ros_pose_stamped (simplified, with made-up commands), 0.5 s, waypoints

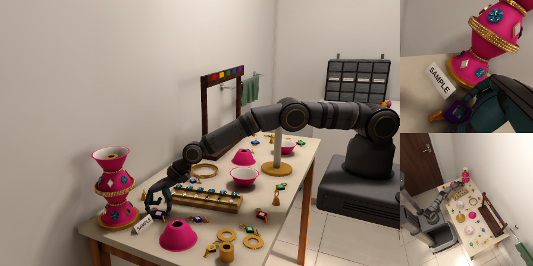R 600 402 16, -8 24 -97, 92 38 2, 30, tips 13 10 104, 13 69 105, 5 37 62. Base. Camera 53 1031 537, 50 -81 -31, -86 -51 -3
pose: {position: {x: 0.6000, y: 0.4018, z: 0.0157}, orientation: {x: -0.549, y: -0.826, z: -0.078, w: 0.102}}
gripper: {position: 0.0298}
thumb: {thumb_x: 0.0128, thumb_y: 0.0103, thumb_z: 0.1044}
index: {index_x: 0.0127, index_y: 0.0687, index_z: 0.1052}
middle: {middle_x: 0.0050, middle_y: 0.0367, middle_z: 0.0622}
base: {forward: 0.0000, left: 0.0000, turn_left: 0.000}

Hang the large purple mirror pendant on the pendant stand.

pose: {position: {x: 0.5998, y: 0.4017, z: 0.0119}, orientation: {x: -0.549, y: -0.826, z: -0.079, w: 0.102}}
gripper: {position: 0.0184}
thumb: {thumb_x: 0.0129, thumb_y: 0.0175, thumb_z: 0.1044}
index: {index_x: 0.0128, index_y: 0.0592, index_z: 0.1053}
middle: {middle_x: 0.0058, middle_y: 0.0366, middle_z: 0.0619}
